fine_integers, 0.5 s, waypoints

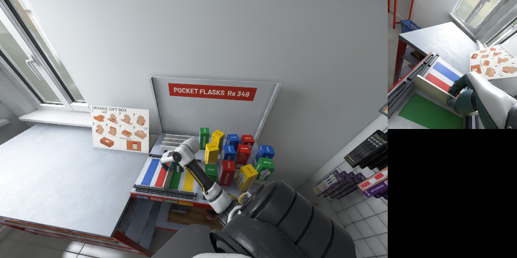R 447 -209 48, 6 4 -100, 77 63 7, 0, tips 14 40 124, 23 53 125, 6 54 125, -10 42 57, -22 41 52. Base. Head -40 40. Camera 56 -57 675, 58 -49 -65, -64 -77 0
44682,-20927,4839,13352,28036,990,0,1448,4029,12360,2258,5305,12522,594,5423,12451,-999,4237,5736,-2193,4128,5235,0,0,0,-6974,7012

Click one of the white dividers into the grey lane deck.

44487,-21033,3438,13365,28083,986,0,2132,7771,10131,1869,3254,11470,457,3682,11390,-999,4322,5640,-2183,4129,5142,-1,-5,4,-6953,7006
